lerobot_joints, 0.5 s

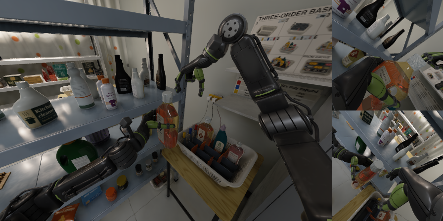R joints 98 29 -43 76 83 -104 -4, 532 -160 1277, 3 -2 -100, 64 77 0, 78, tips 15 0 124, 24 93 125, 6 94 125, -10 40 66, -22 39 59. L joints 54 28 -60 120 -2 -51 148, 521 -61 1165, 35 -94 -1, -94 -35 -1, 96, tips 14 18 120, 20 -112 120, 3 -111 124, -13 -110 121, -30 -106 101. Torso joints 440. Base. Head -7 30. Camera 118 -16 1434, 86 -10 -50, -12 -99 0
{"right_j1.pos": 97.6, "right_j2.pos": 29.2, "right_j3.pos": -42.9, "right_j4.pos": 76.2, "right_j5.pos": 83.2, "right_j6.pos": -103.5, "right_j7.pos": -4.2, "right_grip.pos": 81, "right_thumb_x.pos": 14.6, "right_thumb_y.pos": 0.2, "right_thumb_z.pos": 124.2, "right_index_x.pos": 24.0, "right_index_y.pos": 93.2, "right_index_z.pos": 125.3, "right_middle_x.pos": 6.0, "right_middle_y.pos": 93.5, "right_middle_z.pos": 125.0, "right_ring_x.pos": -9.8, "right_ring_y.pos": 40.3, "right_ring_z.pos": 65.6, "right_little_x.pos": -21.5, "right_little_y.pos": 39.1, "right_little_z.pos": 59.2, "left_j1.pos": 54.3, "left_j2.pos": 27.7, "left_j3.pos": -59.7, "left_j4.pos": 120.4, "left_j5.pos": -2.2, "left_j6.pos": -50.8, "left_j7.pos": 147.6, "left_grip.pos": 100, "left_thumb_x.pos": 14.1, "left_thumb_y.pos": 18.3, "left_thumb_z.pos": 120.4, "left_index_x.pos": 19.8, "left_index_y.pos": -112.0, "left_index_z.pos": 119.8, "left_middle_x.pos": 3.0, "left_middle_y.pos": -111.3, "left_middle_z.pos": 123.6, "left_ring_x.pos": -13.4, "left_ring_y.pos": -110.3, "left_ring_z.pos": 120.6, "left_little_x.pos": -29.7, "left_little_y.pos": -106.2, "left_little_z.pos": 100.8, "t1.pos": 440.3, "forward.pos": 0.0, "left.pos": 0.0, "turn_left.pos": 0.0, "pan.pos": -6.9, "tilt.pos": 29.8}

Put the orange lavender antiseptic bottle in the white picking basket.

{"right_j1.pos": 97.6, "right_j2.pos": 29.2, "right_j3.pos": -43.0, "right_j4.pos": 76.0, "right_j5.pos": 83.2, "right_j6.pos": -103.5, "right_j7.pos": -4.5, "right_grip.pos": 82, "right_thumb_x.pos": 14.7, "right_thumb_y.pos": 0.2, "right_thumb_z.pos": 124.2, "right_index_x.pos": 23.9, "right_index_y.pos": 93.4, "right_index_z.pos": 125.3, "right_middle_x.pos": 6.0, "right_middle_y.pos": 93.7, "right_middle_z.pos": 125.0, "right_ring_x.pos": -9.8, "right_ring_y.pos": 40.5, "right_ring_z.pos": 65.2, "right_little_x.pos": -20.9, "right_little_y.pos": 39.0, "right_little_z.pos": 58.4, "left_j1.pos": 54.6, "left_j2.pos": 27.6, "left_j3.pos": -59.7, "left_j4.pos": 120.2, "left_j5.pos": -2.0, "left_j6.pos": -50.9, "left_j7.pos": 147.5, "left_grip.pos": 100, "left_thumb_x.pos": 14.9, "left_thumb_y.pos": -11.8, "left_thumb_z.pos": 124.3, "left_index_x.pos": 21.6, "left_index_y.pos": -94.4, "left_index_z.pos": 124.7, "left_middle_x.pos": 5.0, "left_middle_y.pos": -92.6, "left_middle_z.pos": 126.4, "left_ring_x.pos": -11.4, "left_ring_y.pos": -95.3, "left_ring_z.pos": 124.6, "left_little_x.pos": -29.8, "left_little_y.pos": -104.4, "left_little_z.pos": 102.1, "t1.pos": 440.4, "forward.pos": 4.0, "left.pos": -4.2, "turn_left.pos": -1.3, "pan.pos": -6.9, "tilt.pos": 29.8}
